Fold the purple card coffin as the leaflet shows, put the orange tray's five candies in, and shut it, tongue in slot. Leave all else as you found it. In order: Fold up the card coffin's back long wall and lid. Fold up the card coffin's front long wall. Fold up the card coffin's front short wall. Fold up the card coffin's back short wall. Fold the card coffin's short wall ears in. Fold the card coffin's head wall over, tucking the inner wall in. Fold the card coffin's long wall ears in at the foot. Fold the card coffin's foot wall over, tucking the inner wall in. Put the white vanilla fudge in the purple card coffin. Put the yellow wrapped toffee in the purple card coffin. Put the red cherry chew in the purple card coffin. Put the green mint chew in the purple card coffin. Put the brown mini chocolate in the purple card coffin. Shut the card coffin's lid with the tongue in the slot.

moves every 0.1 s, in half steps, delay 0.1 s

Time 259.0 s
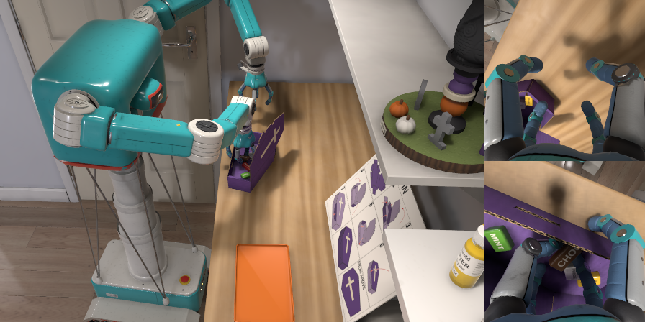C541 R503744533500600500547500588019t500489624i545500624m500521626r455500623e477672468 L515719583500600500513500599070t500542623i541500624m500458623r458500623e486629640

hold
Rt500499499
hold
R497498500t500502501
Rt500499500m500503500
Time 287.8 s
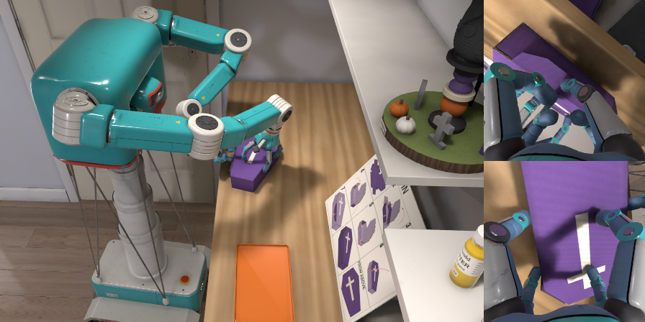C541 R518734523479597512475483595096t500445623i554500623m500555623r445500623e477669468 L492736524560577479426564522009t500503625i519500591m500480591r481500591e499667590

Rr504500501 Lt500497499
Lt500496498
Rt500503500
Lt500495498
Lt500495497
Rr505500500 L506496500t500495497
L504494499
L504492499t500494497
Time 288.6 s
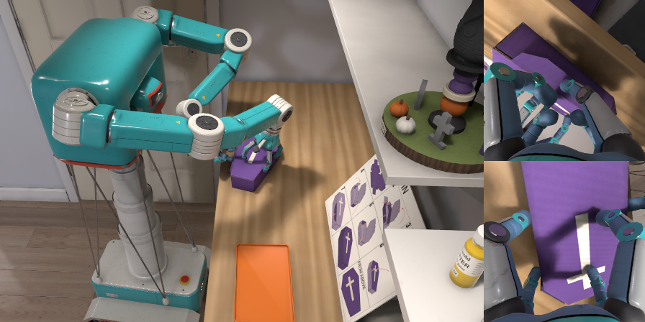C541 R518734523479597512475483595096t500445623i554500623m500555623r445500623e477669468 L492736524560577480426563522008t500502624i519500591m500480591r481500591e499667590

L502492499
L502492499t500494496
hold
hold
Rt500502500r505500500 Lt500495497
hold
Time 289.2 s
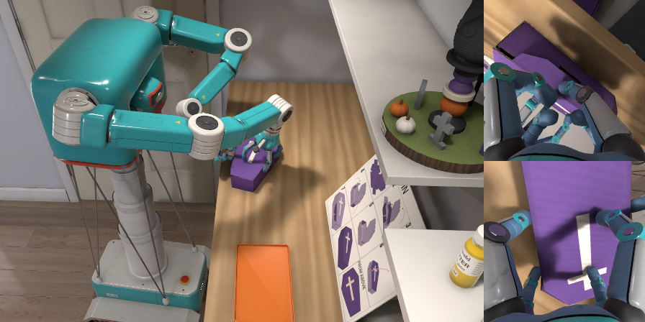C541 R518734523479597512475483595096t500446623i554500623m500555623r445500623e477669468 L492735524560577480426564522006t500500623i519500591m500480591r481500591e499667590

hold
Lt500496498
L504496499
L506498500
L507500499
Rr505500501
Lt500496498
Rr506500501 L504498499
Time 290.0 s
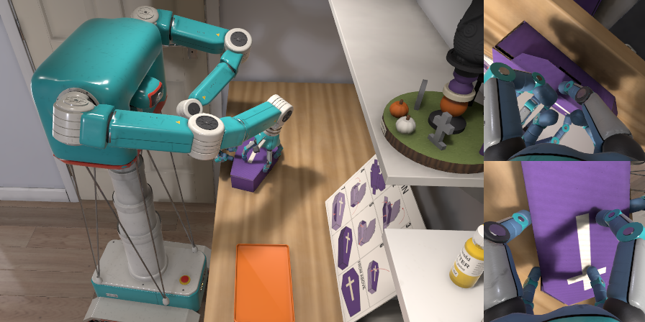C541 R518734523479597512475483595096t500445623i554500623m500555623r445500623e477669468 L493736524560577480426564522006t500500623i519500591m500480591r481500591e499667590

hold
hold
L504498499t500497498
L506500500
R493500504499500498500 L506502500499502496500
R493500504498500494500 L506504500
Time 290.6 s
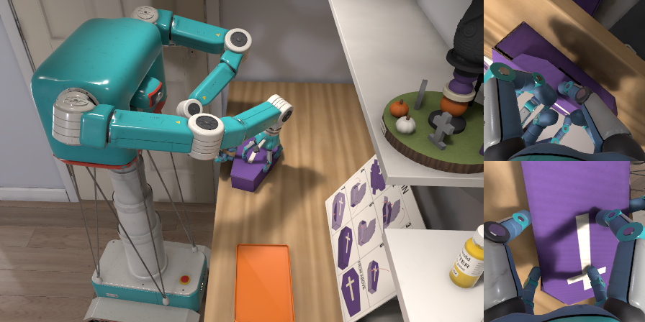C541 R518734523479597512475483595096t500445623i554500623m500555623r445500623e477669468 L493736524560577479426564522005t500499623i519500591m500480591r481500591e499667590

R491500502498500494500 L506506500t500498499
R491500502496500495500r507500500 L507508502499500496500t500499500
L507508502498500494500
L507508502498500494500t500501501
R494502502 L508510501t500503502
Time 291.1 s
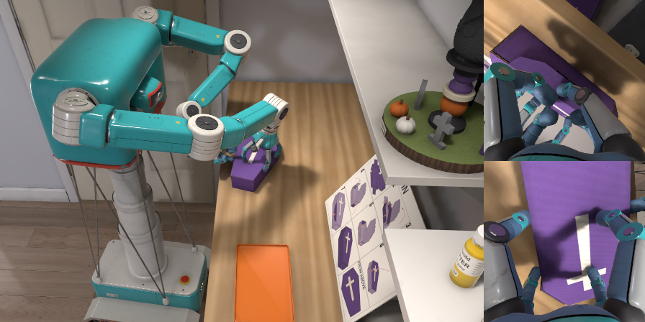C541 R518734524484598510474486596096t500445623i554500623m500555623r445500623e478668466 L493738524562575477428566522002t500496621i519500591m500480591r481500591e499669590

L511510501499498496500e498504494
L511508501499498493500t500505503
Ri501500500r507500500 L510506499t500505503
L508504501
Lt500503502
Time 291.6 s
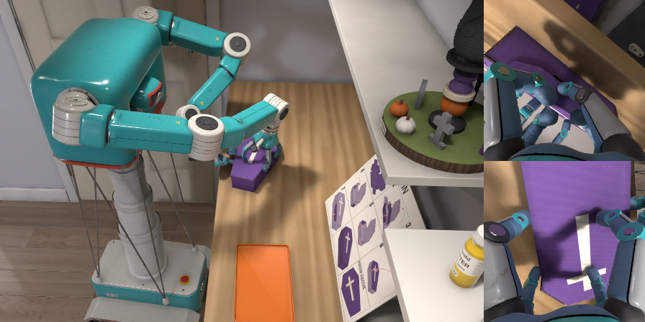C541 R518734524484598510474486596096t500445623i554500623m500555623r445500623e478668467 L493740524565572477431569521004t500499622i519500591m500480591r481500591e499671589

Rr507500500 L506500500
hold
hold
L498498501
Rr507500501 L494496502
